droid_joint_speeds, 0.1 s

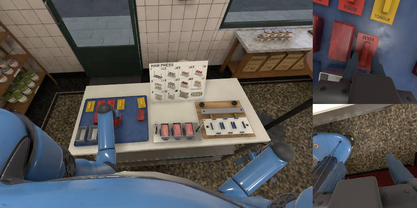R joints 44 -3 113 0 -110 -58, 317 -444 982, 0 0 -100, 23 -97 0, 94. L joints 23 -1 97 1 -81 -3, 458 373 915, 24 9 -97, 34 -94 0, 30. Torso joints 831. Base. Camera 99 13 1744, 54 10 -84, 19 -98 0

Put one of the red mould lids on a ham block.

[0.00, 0.00, -0.01, 0.00, 0.00, 0.00, 0.00, 0.02, 0.03, -0.11, 0.04, 0.08, -0.15, 0.68, 0.000, 0.000, 0.000, 0.00]
